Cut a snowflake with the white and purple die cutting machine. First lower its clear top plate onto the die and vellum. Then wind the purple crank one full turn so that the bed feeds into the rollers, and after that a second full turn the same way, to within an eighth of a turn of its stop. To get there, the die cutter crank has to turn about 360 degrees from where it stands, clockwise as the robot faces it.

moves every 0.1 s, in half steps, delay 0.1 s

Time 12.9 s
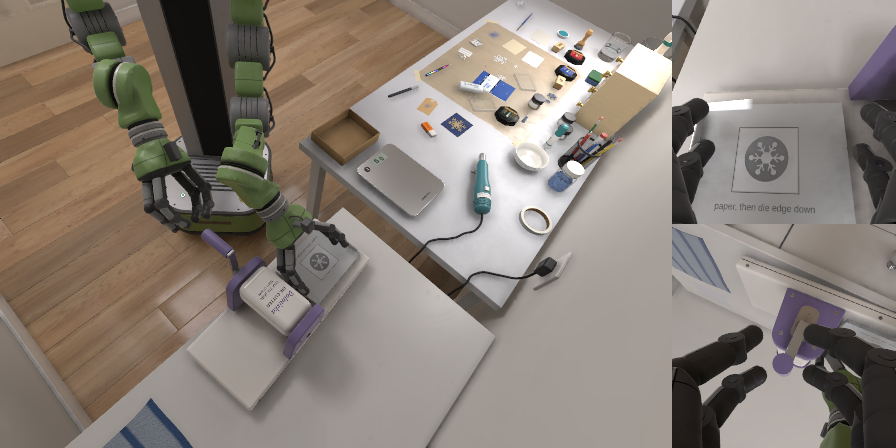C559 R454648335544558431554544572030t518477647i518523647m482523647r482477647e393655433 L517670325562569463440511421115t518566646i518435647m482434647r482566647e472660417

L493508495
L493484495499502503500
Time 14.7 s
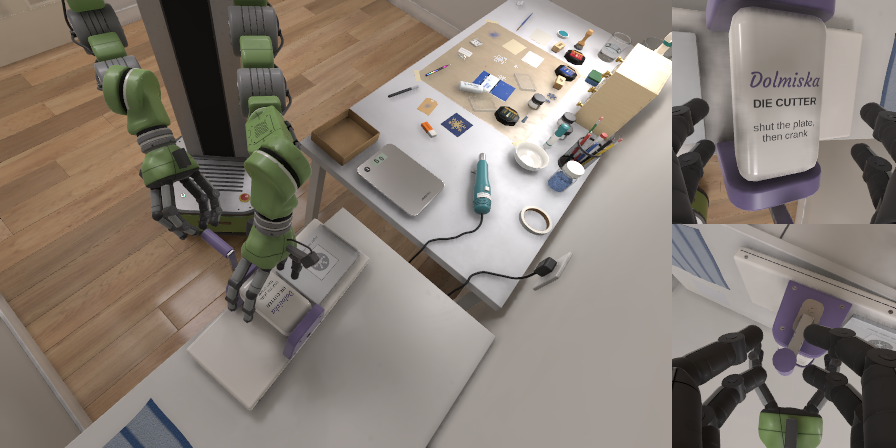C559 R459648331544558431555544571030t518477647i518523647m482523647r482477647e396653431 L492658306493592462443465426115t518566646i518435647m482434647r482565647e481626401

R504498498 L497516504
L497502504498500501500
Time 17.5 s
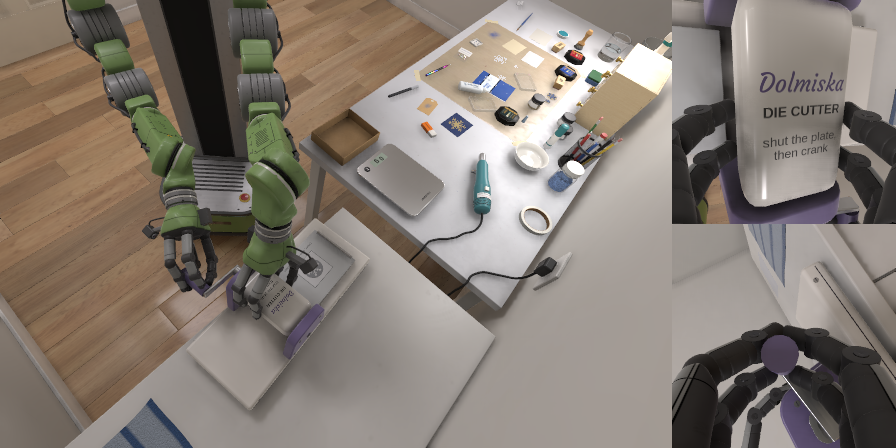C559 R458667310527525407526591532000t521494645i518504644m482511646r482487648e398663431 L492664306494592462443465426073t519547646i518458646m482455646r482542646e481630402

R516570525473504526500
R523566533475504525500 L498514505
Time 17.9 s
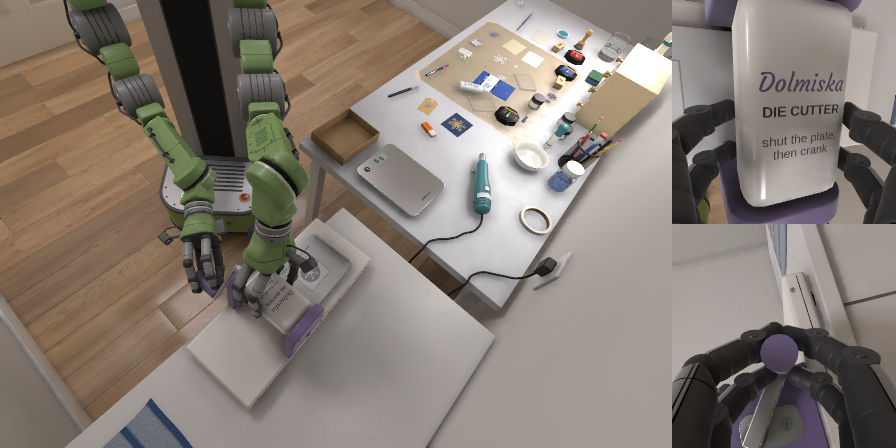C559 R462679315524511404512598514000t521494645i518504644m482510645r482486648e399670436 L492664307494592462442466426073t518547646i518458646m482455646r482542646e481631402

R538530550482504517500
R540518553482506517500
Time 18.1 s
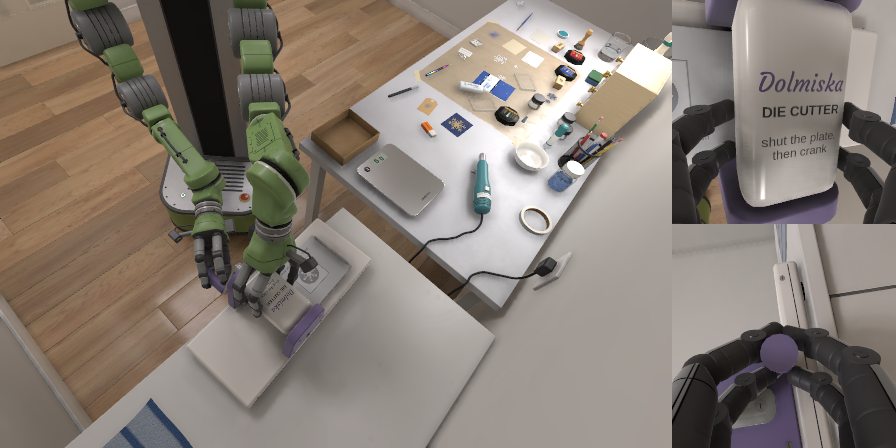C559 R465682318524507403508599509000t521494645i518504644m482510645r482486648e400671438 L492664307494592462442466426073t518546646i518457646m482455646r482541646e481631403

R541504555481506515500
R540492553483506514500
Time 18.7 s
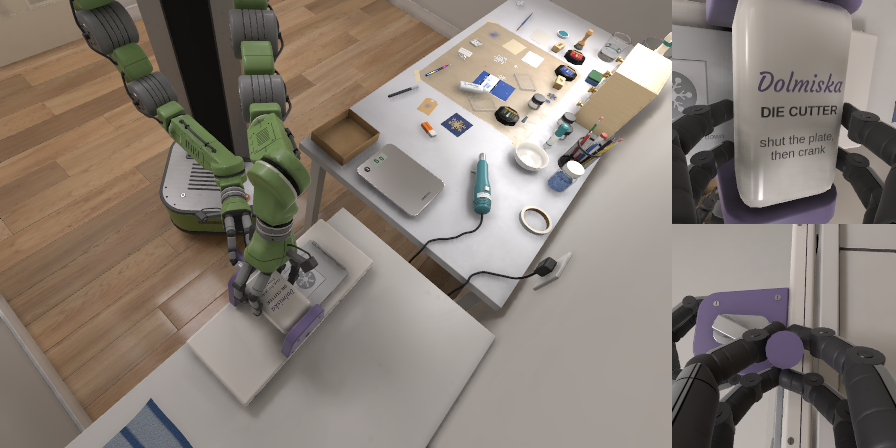C559 R478679334526493404493599491000t521498644i518509646m482500640r482492645e404674445 L492664307494592462440466427073t518545646i518457646m482453646r482540645e481631403

R512438526481508511500t497521485i500461472m500472482r500538473
R505432518482508512500
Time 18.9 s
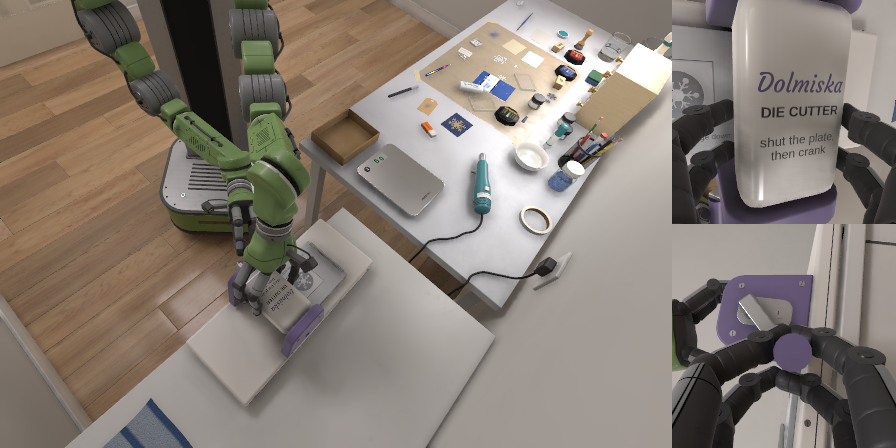C559 R480674337526488404489598485000t520500643i518510646m482499640r482491646e405674447 L492664307493592462440466427073t518545646i518457646m482454646r482540645e481631403

R496430505482508512500 Lt501473496i500544488m500545489
R490430494483506511500
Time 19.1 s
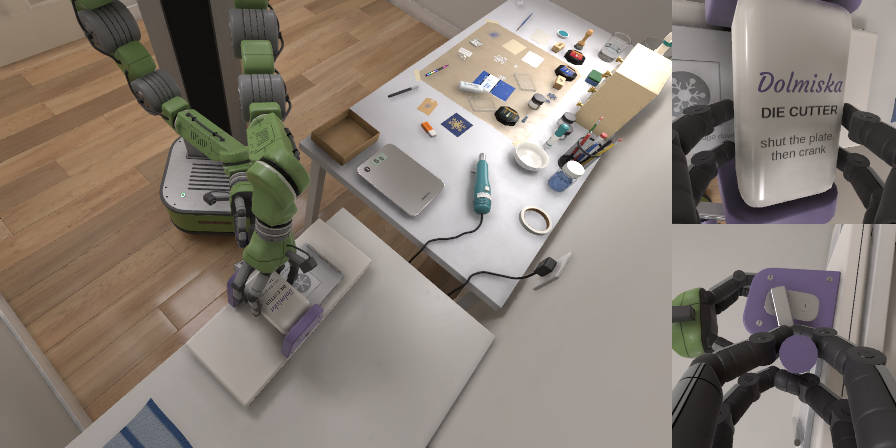C559 R481668339525484405485597480000t519501642i518510646m482498640r482490646e405674447 L492664307494592462441466427073t518546646i518457646m482454646r482541645e481631402

R481432483485506510500t500518488m500474481r500540472
R473432471486506508500
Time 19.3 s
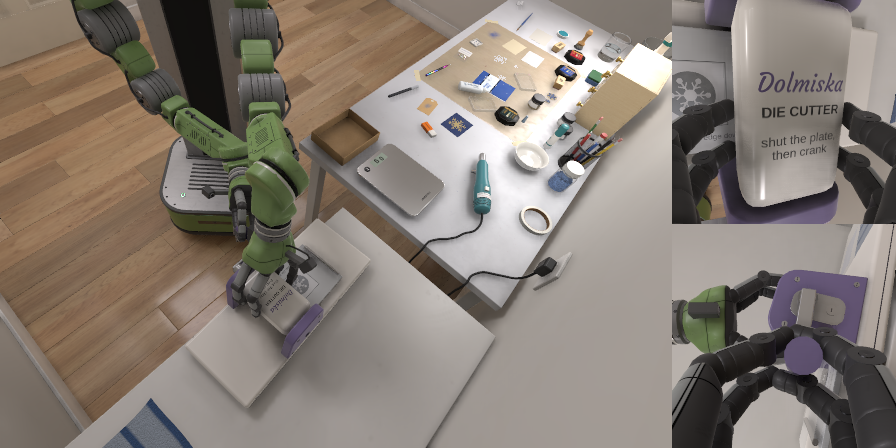C559 R480661338526480405481595475000t519501642i518510646m482496640r482489646e404674447 L491664307494592462442466426073t519546646i518457646m482455646r482542646e481630402

R466444462489504506500 Lt500471496i500544487m500545488r500455487
R458454452494504506500t499518488m500477482r500544471 L503514505t500469495i500545486m500545487r500454485
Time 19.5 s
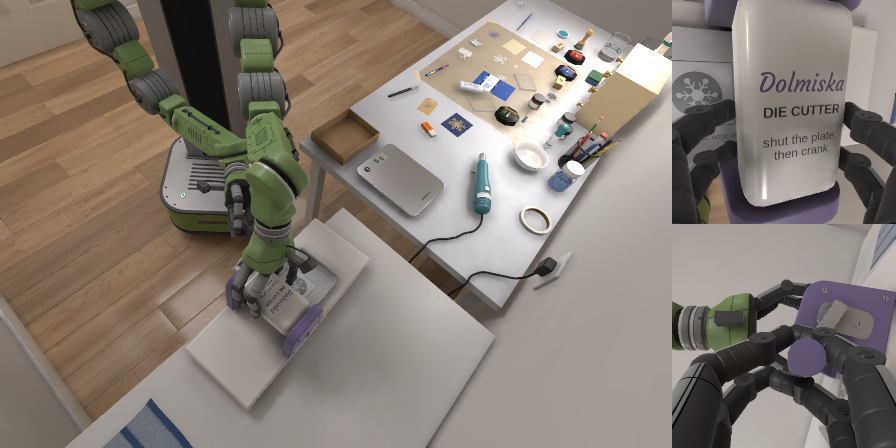C559 R479656337526477406480594472000t519501642i518510646m482494640r482487647e404673446 L491664307494592462442466426073t519547646i518458646m482456646r482542646e481630402

R455470447
R456482449t499519487
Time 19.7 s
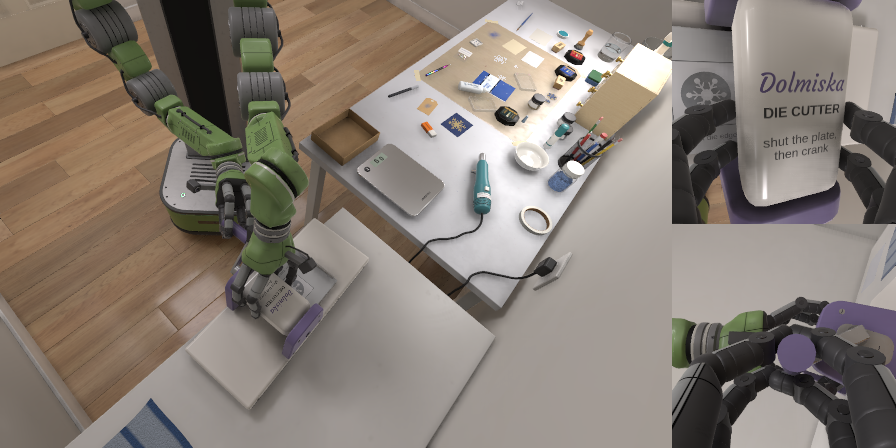C559 R474649331526476407479593470000t520500643i518509646m482494640r482486647e403672443 L491664306494592462443466426073t519547646i518458646m482456646r482542646e481630402

R461496453499504503500r500545470 L503514505
R464504458i500461472
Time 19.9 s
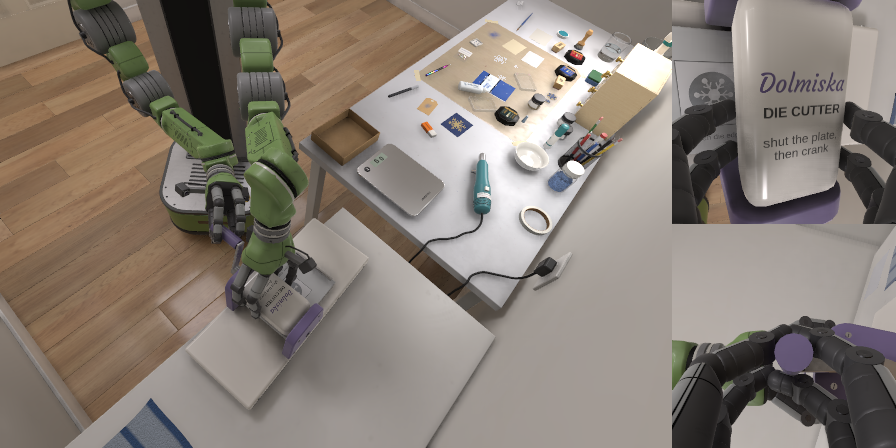C559 R471647326526475407479593470000t520500643i518508646m482494640r482486647e402671441 L491664306494592462443466426073t519547646i518458646m482456646r482542646e481630402

R476510472
hold
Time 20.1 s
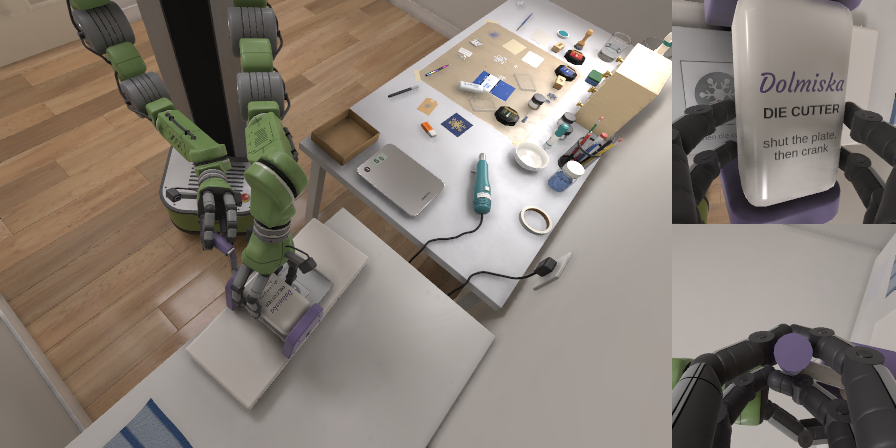C559 R469647323526475407479593469000t520500643i518508646m482494640r482486647e401671439 L491664307494592462443466425073t519547646i518458646m482456646r482542646e481630402

hold
hold
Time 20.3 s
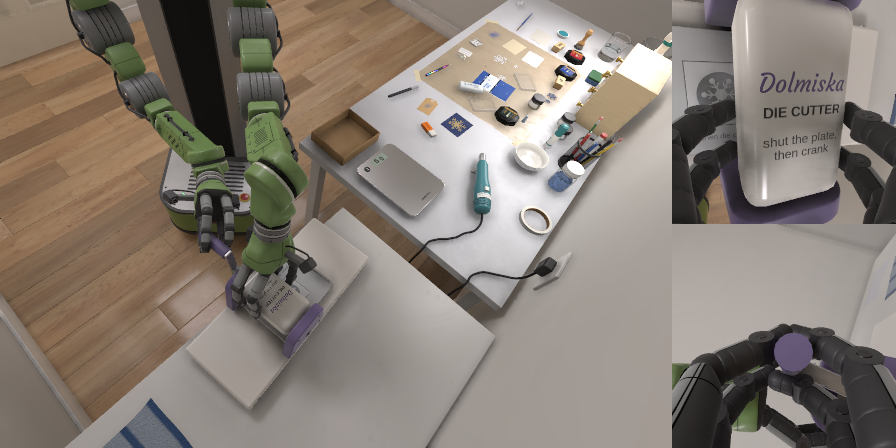C559 R468647323526475407479593469000t520500643i518508646m482494640r482486647e401671439 L491664307494592462443466425073t519547646i518458646m482456646r482542646e481630402

R486514487 L501516506
R478518476 L501518506
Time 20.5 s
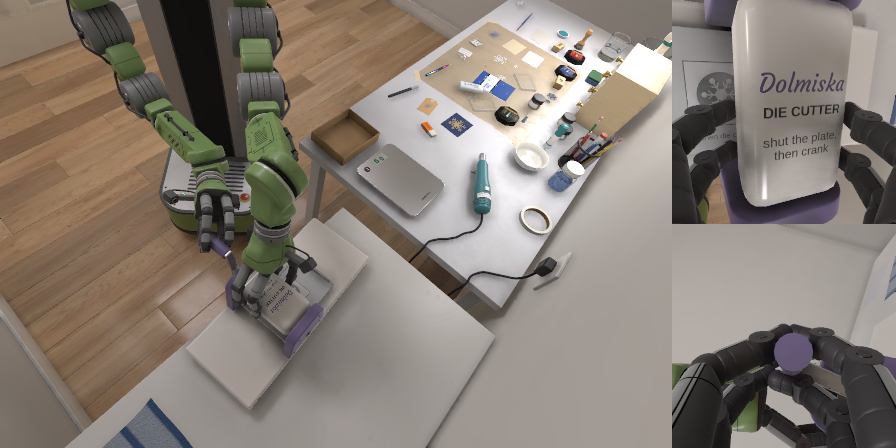C559 R468647322526475407479593469000t520501643i518508646m482494640r482486647e401670439 L491664307494592462443466426073t519547646i518458646m482456646r482542646e481630402

R470526466
R468534463 L503520505
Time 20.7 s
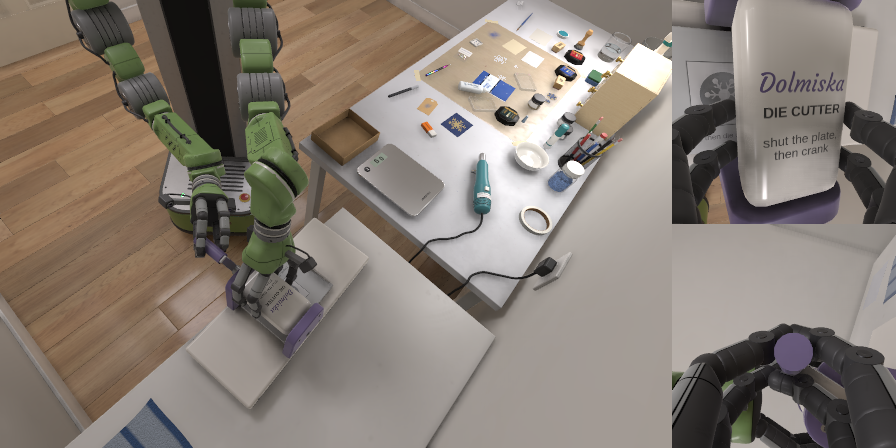C559 R465648319526475407479593469000t520500643i518508646m482494640r482486647e400670437 L491664307494592462443466426073t519547646i518458646m482456646r482542646e481630402

R469544464 L503522505
R471550468t498519487 L503524505
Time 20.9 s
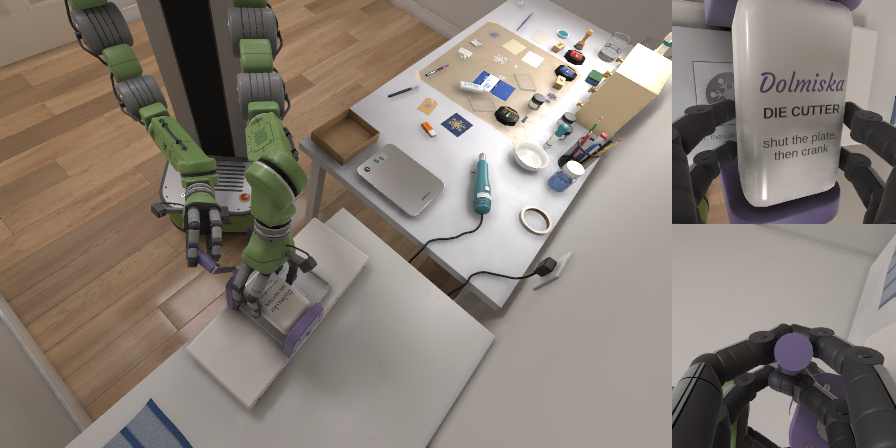C559 R462652315526475407479593470000t520500643i518509646m482494640r482486647e399670435 L492664307494592462443466426073t519547646i518458646m482456646r482542646e481631402

R477558474i500460471 L503526505
R483560482 L502526508
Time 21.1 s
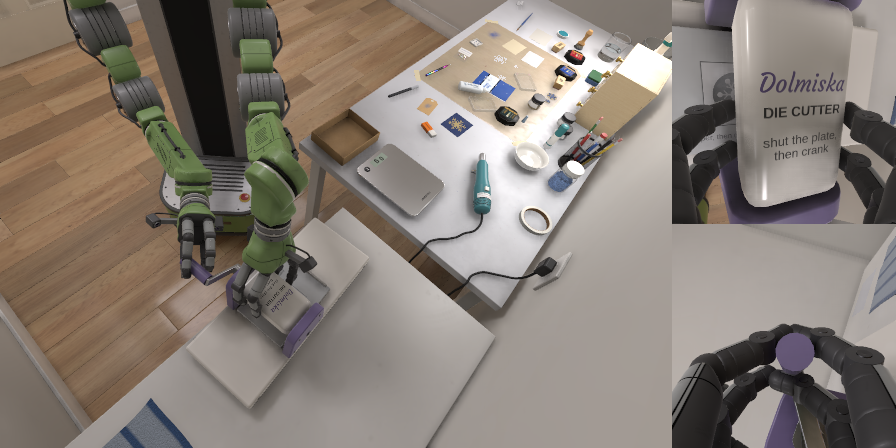C559 R460657312526476407478593470000t520501642i518509647m482495640r482487647e399670433 L492664307494592462443466426073t519547646i518458646m482456646r482542646e481631402

R490560490502504499500
R495558496507504496500 L503526505
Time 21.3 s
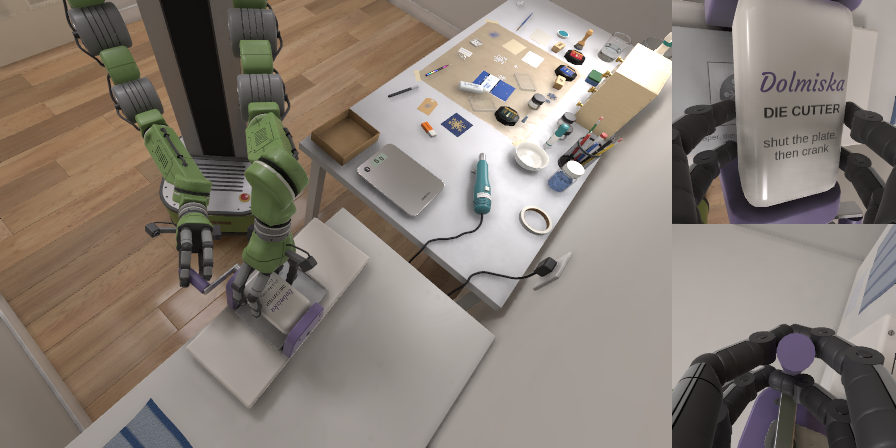C559 R459663311525476406479593470000t520501642i518509647m482494640r482487647e399670432 L492664307494592462443466426073t519547646i518458646m482456646r482542646e481631403

R501554502513502491500
R505566509523502488500
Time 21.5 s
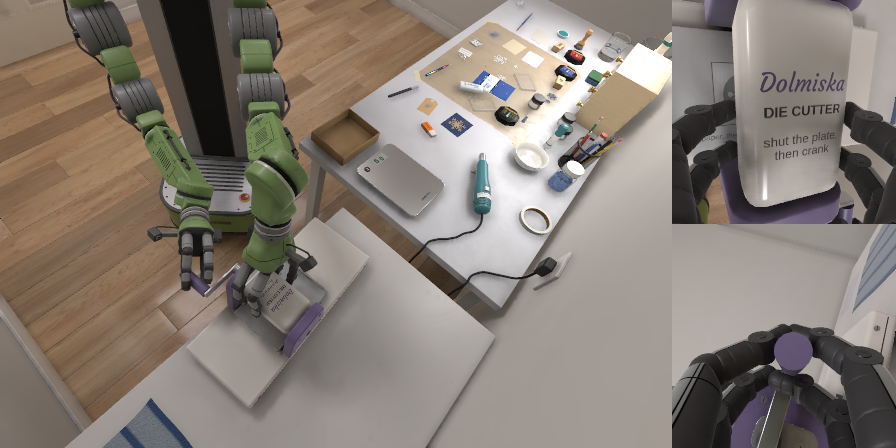C559 R459665311524478406483595473000t520500643i518508646m482494640r482486647e399669432 L492664307494592462442466426073t519547646i518458646m482456646r482542646e481631402

R510570515530502484500 L500526504500498504500
R514566522532502483500t498521486r500546469
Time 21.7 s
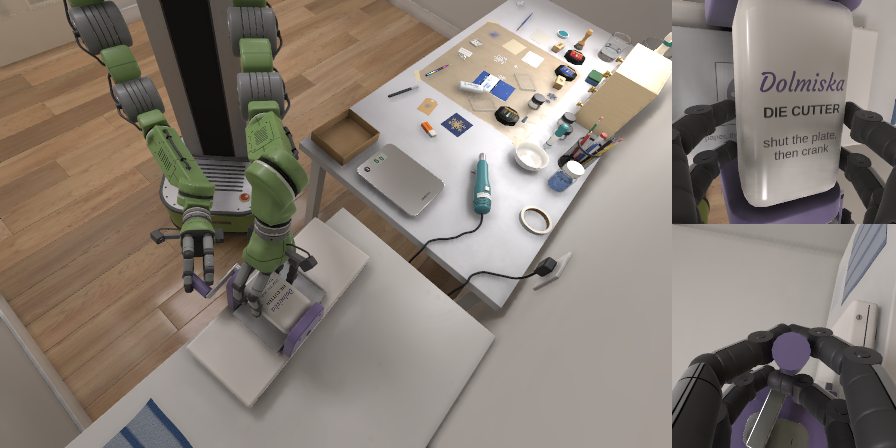C559 R459670311523485404490598482000t520499643i518508646m482494640r482486648e400669433 L492664307495592462443466426073t519547646i518458646m482456646r482542646e481631402

R520560528532502480500 L499526503498496505500
R524554532532502480500 L498526501498494505500
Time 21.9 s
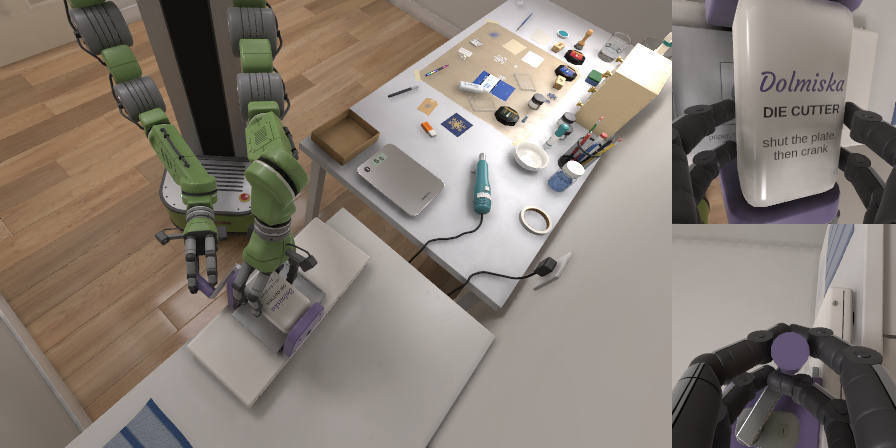C559 R460674313522494403498600493000t521499643i518508647m482494640r482486648e400670435 L492664307495592461443466425073t519547646i518458646m482455646r482541646e481631403

R529548537533502482500 L497526499500494504500
R532544542533502482500 L497526499500492504500
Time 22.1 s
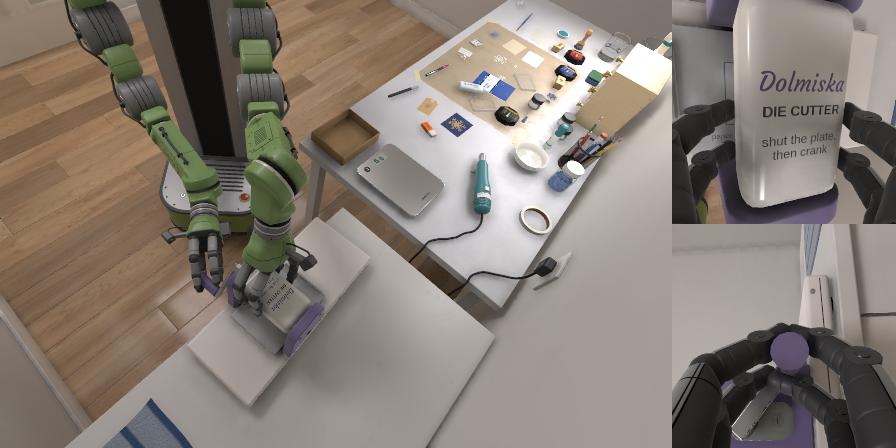C559 R462678316522503403506600505000t521499644i518508647m482494640r482486648e400670436 L492664307496592462443466425073t518546645i518457646m482454646r482540645e481631403

R532534542532500480500m500477482 Lt500471496i500545487m500546488r500457487
R534526541532500480500 L495526498499490507500t500473496i500544487m500545489r500459488
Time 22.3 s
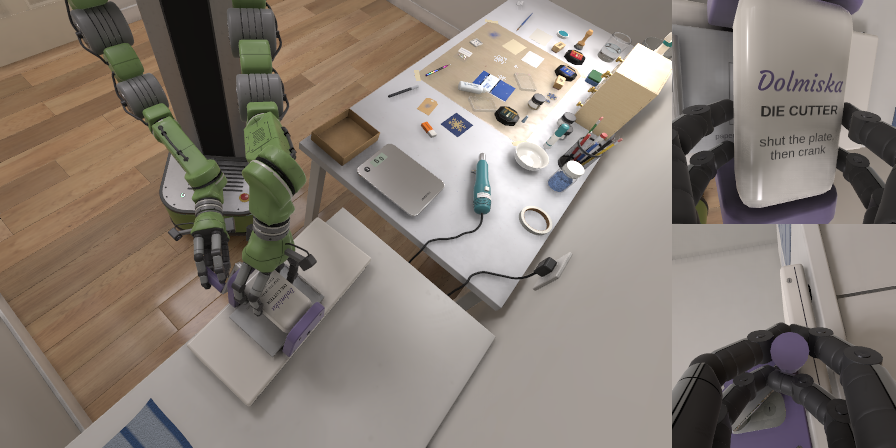C559 R465680319523512404515598516000t521499644i518508647m482494640r482486648e401670438 L492664307496592461443466425072t518545645i518457646m482453646r482539645e481632403

R534520541533502482500 Lt500474497i500543488m500544490r500460489
R532514542533502482500e508500511 L495526498500490509500t501475497i500542489r500462490
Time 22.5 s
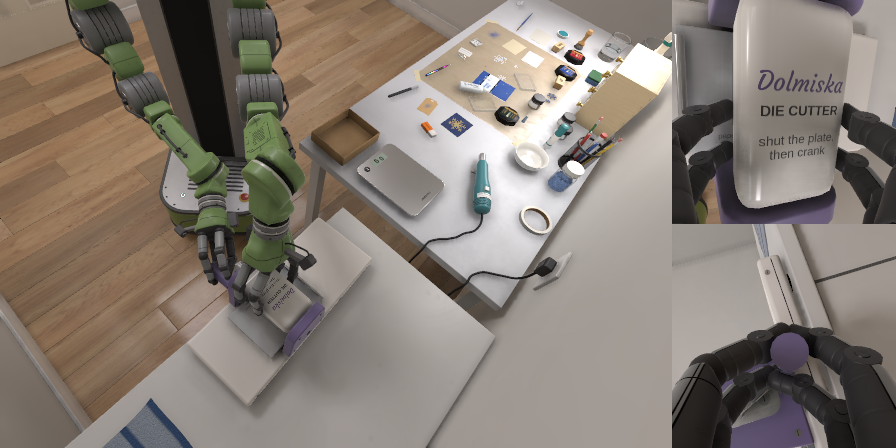C559 R467682322525521405523594527000t521499644i518508647m482494640r482486648e401670439 L492664307497592461444466425072t518544645i518456646m482452646r482539645e480632403

R531508540531500481500 L495526498500488509500t501476497i500542489m500544491
R531504540531500481500 L494526497i500541490m500543492r500464491
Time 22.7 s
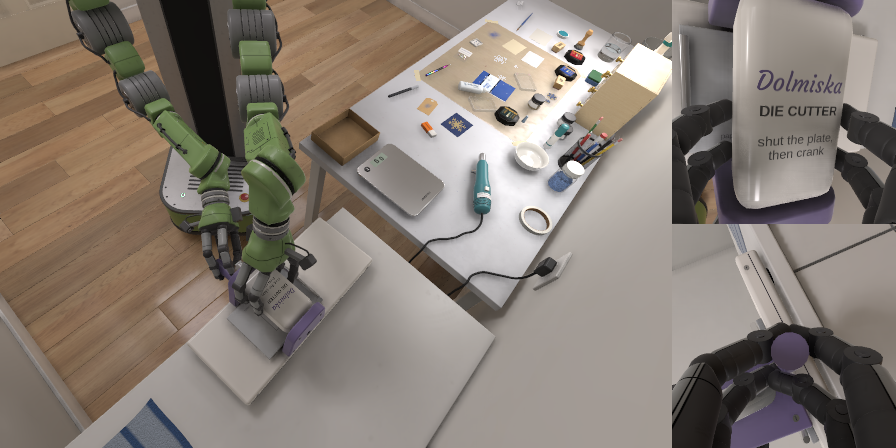C559 R469682325527529408530588537000t521499644i518508647m482494640r482486648e401670439 L492664307497592461444466425072t518544645i518456646m482451646r482538645e480633403

R531500540532500480500 L494526497500486509500t501478498m500543492r500465491
R531496540531502481500 Li500540491m500543492
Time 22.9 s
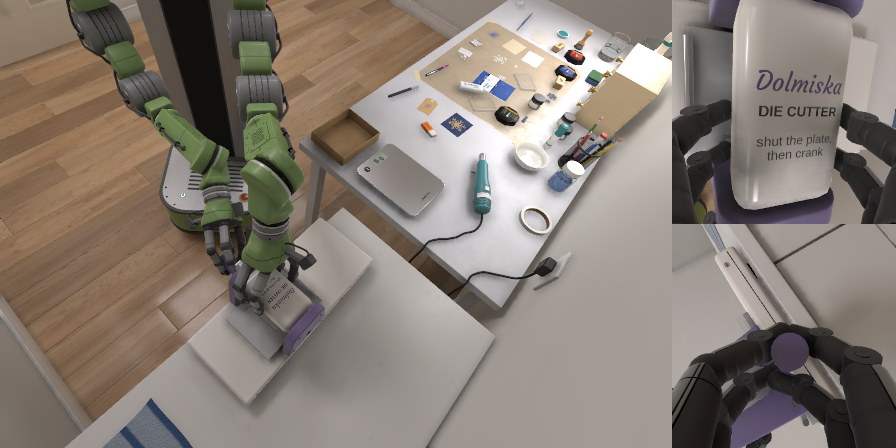C559 R472682328531537412537580547000t521498644i518508647m482494640r482486648e402669439 L492664307498592461444466424072t518543645i518455646m482450646r482537645e480633403

R531492540529502482500 Lt501480498i500539491m500542493r500468492
R532488542527500483500 Lt501481498m500541493
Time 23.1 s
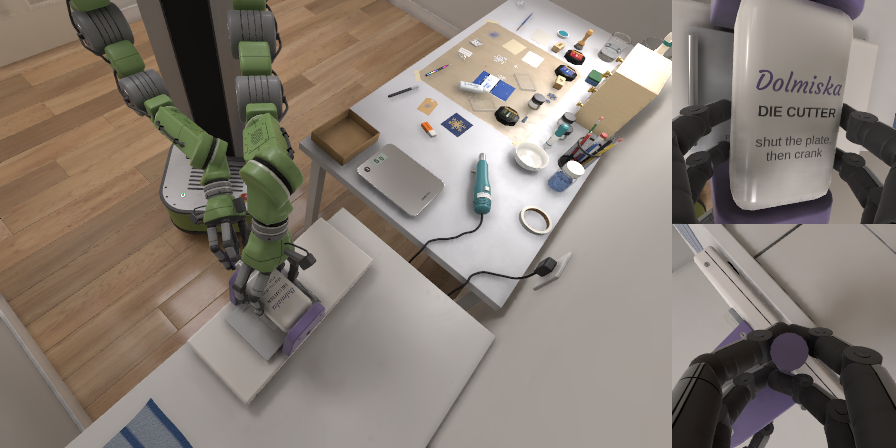C559 R474682330533543416543572554000t521498644i518508647m482494640r482486648e402668439 L492664307498592461444467424072t518543645i518455646m482450645r482536645e480633403

R531482540528500485500 Li500538493m500540494r500470493
R529478541528500485500t497523484 Lt501482499i500537493r500471493
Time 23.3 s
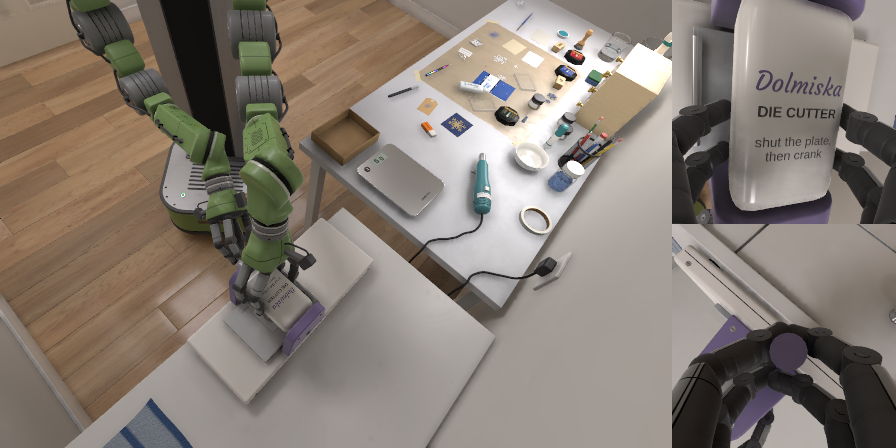C559 R476681333537548420548564561000t521498644i518507647m482493640r482486648e402667439 L492664307498592461444467424072t518543645i518455646m482450645r482536645e480633403

R528472539530500484500 Lt501483499i500536493m500539495r500472494
R526466536530500484500 L492524498r500473494
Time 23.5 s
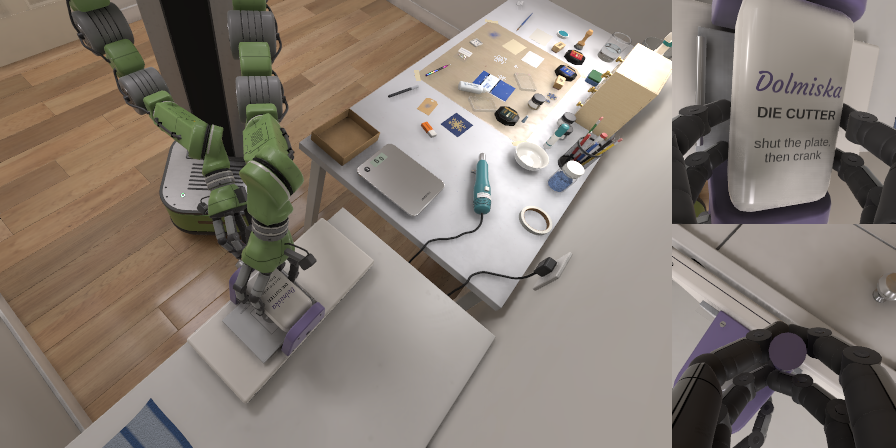C559 R478679335540551424551556565000t522497645i518507646m482493640r482485648e403667439 L492664307498592461445467424072t518543646i518455646m482449645r482535645e480633403

R524460535528500485500 Lt501484499i500536494m500539495r500474494
R522454531526500486500 Li500536494
